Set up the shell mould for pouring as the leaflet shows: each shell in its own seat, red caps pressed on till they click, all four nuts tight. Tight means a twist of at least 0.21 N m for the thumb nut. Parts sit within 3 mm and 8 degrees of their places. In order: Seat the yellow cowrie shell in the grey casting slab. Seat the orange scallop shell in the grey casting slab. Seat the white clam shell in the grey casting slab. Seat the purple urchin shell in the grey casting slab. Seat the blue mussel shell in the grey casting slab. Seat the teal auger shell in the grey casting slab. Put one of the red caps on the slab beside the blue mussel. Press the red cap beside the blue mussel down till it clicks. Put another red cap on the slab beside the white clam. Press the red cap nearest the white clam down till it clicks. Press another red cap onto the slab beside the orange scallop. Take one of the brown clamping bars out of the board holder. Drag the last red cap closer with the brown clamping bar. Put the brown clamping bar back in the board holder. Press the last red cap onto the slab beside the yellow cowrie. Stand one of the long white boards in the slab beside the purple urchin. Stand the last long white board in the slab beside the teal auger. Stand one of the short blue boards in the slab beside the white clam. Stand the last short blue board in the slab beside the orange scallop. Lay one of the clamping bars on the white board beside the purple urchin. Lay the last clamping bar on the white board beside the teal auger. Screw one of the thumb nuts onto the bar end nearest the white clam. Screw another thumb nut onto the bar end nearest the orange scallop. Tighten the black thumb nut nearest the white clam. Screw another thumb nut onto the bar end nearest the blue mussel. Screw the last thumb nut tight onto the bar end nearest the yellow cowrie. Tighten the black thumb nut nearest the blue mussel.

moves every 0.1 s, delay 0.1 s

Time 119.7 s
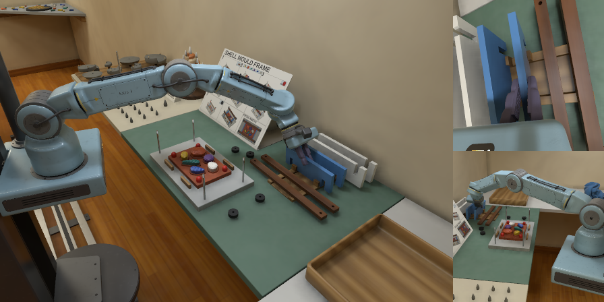C533 R562651457543576451417511445011e463586474

hold
hold
R500500500
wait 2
R498500499
R496500498
R492500495
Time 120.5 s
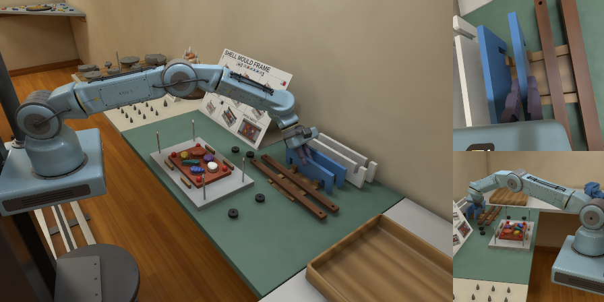C533 R562651457543576451418511445011e463586474

R489500493
R487500491
R488501492
R488501492500500501500
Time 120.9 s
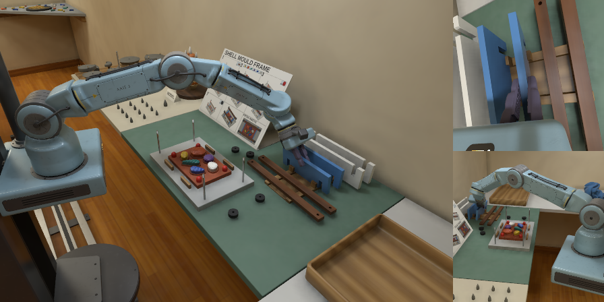C533 R559651455544576451418512444011e462580474

R488501492
R489500493
R492500495
hold
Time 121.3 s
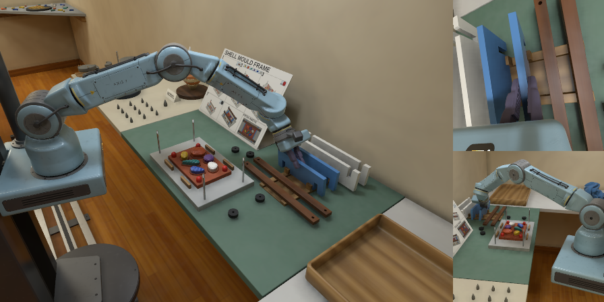C533 R555651452544576452418512444011e460574474

R497501497
hold
hold
R500500500500500500500
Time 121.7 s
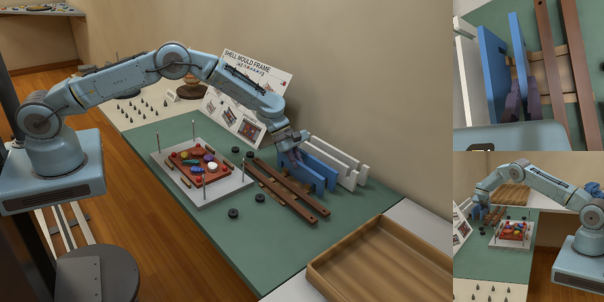C533 R554651452544576452418512444011e460573474

hold
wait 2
R500499500500500500514
hold
hold
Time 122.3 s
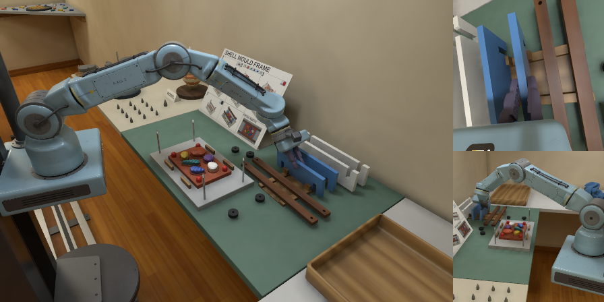C533 R554651452544576452418512444018e460573474

hold
R499497499
R497489498499501501500
R497480498501502501500
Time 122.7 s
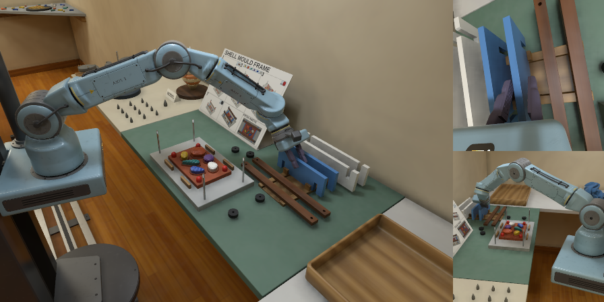C533 R554650452544576452418512444025e459573474

R498472500504506498500
R500473503509512494500
R502483509517521490500
R502495511523528487500
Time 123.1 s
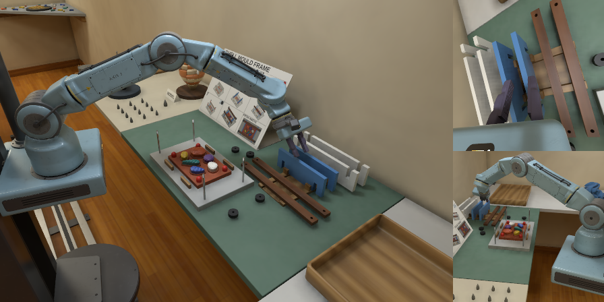C533 R553639453542578454412522457025e457567472

R502500512525531485500
R502500512526533484500
R501501512527533484500
R501501511527533484500
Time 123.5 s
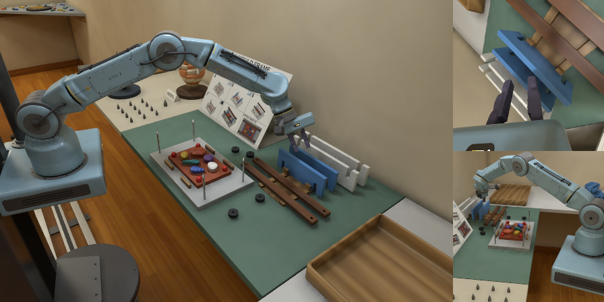C533 R554639458542584466414549515025e457566471

R502500511527533484500
R502500512527534485500
R502500512527534487500
R502500512528534490500
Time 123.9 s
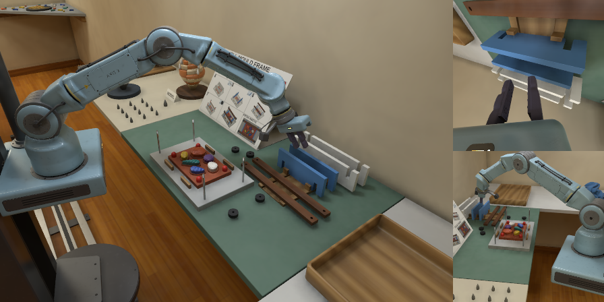C533 R555639463548585479448547572025e455562471

R501500512529534494500
R501500512530534496500
R501501512530534497500
R501500512530534498500
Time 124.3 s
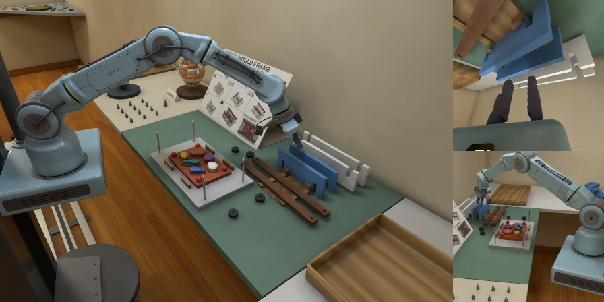C533 R556639468549587493498510600025e455562471

R501500512530534498500
R502499512530533497500
R502499512530533497500
R502499512530534499500
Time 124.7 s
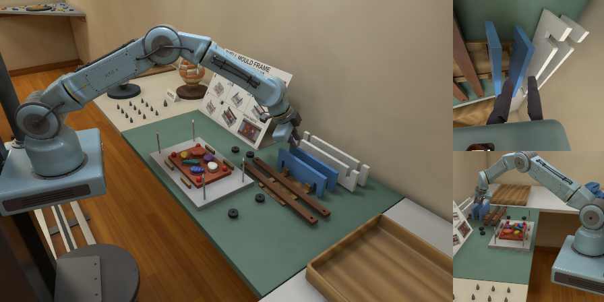C533 R556639473553585507546465582025e455561469

R502499512530533502500
R502499512531532505500
R501500511532531508500
R501500512532531509500
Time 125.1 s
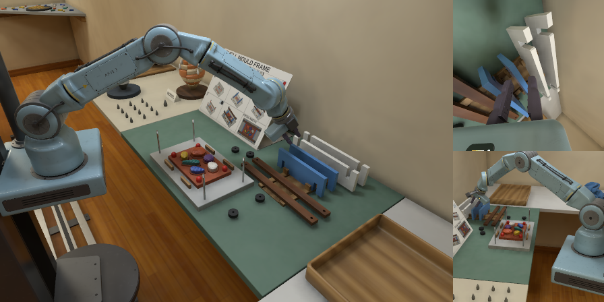C533 R557639478555581518577442526025e455561469

R501499512532530510500
R501499513533529510500
R501499511532529510500
R501499511532530510500
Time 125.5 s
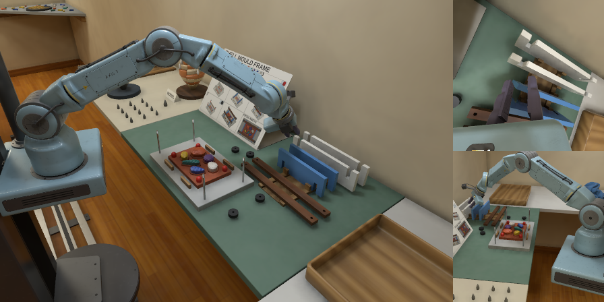C533 R557638484555577532582457462025e456562467

R502498511531529510500
R502501509527525508500
R501507506519517506500
R501509504511510503500
